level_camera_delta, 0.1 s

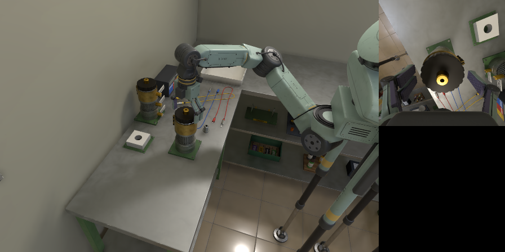R 3 624 780, 0 100 0, -77 0 64, 109. Base. Camera 822, 2 66 75, 100 -3 0

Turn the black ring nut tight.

R500496500500499500500 B500500500
